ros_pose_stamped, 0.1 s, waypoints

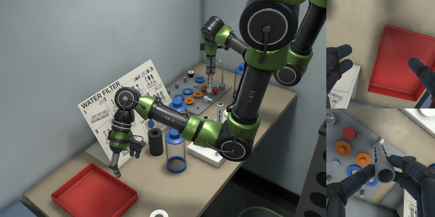R 513 -226 990, -4 6 -100, -61 79 8, 13, tips 0 -13 144, 12 19 146, -12 15 146. L 432 410 970, 1 -4 -100, -16 99 -4, 79, tips 0 49 146, 12 -48 147, -12 -48 147. Base. Camera -190 897 1774, 53 -59 -60, -77 -63 -6
right_pose: {position: {x: 0.5126, y: -0.2258, z: 0.9900}, orientation: {x: 0.322, y: -0.946, z: -0.037, w: 0.008}}
right_gripper: {position: 0.0133}
right_thumb: {thumb_x: 0.0000, thumb_y: -0.0134, thumb_z: 0.1444}
right_index: {index_x: 0.0115, index_y: 0.0186, index_z: 0.1463}
right_middle: {middle_x: -0.0115, middle_y: 0.0155, middle_z: 0.1457}
left_pose: {position: {x: 0.4321, y: 0.4101, z: 0.9699}, orientation: {x: -0.083, y: 0.996, z: -0.020, w: 0.002}}
left_gripper: {position: 0.0793}
left_thumb: {thumb_x: 0.0000, thumb_y: 0.0485, thumb_z: 0.1457}
left_index: {index_x: 0.0115, index_y: -0.0479, index_z: 0.1468}
left_middle: {middle_x: -0.0115, middle_y: -0.0479, middle_z: 0.1468}
base: {forward: 0.0000, left: 0.0000, turn_left: 0.000}

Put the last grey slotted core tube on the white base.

right_pose: {position: {x: 0.4298, y: -0.1952, z: 0.9940}, orientation: {x: 0.341, y: -0.939, z: -0.041, w: 0.017}}
right_gripper: {position: 0.0003}
right_thumb: {thumb_x: 0.0000, thumb_y: 0.0055, thumb_z: 0.1358}
right_index: {index_x: 0.0115, index_y: 0.0007, index_z: 0.1394}
right_middle: {middle_x: -0.0115, middle_y: 0.0016, middle_z: 0.1396}
left_pose: {position: {x: 0.4321, y: 0.4102, z: 0.9696}, orientation: {x: -0.083, y: 0.996, z: -0.022, w: 0.003}}
left_gripper: {position: 0.0795}
left_thumb: {thumb_x: 0.0000, thumb_y: 0.0488, thumb_z: 0.1457}
left_index: {index_x: 0.0115, index_y: -0.0480, index_z: 0.1470}
left_middle: {middle_x: -0.0115, middle_y: -0.0480, middle_z: 0.1470}
base: {forward: 0.0006, left: 0.0000, turn_left: 0.000}
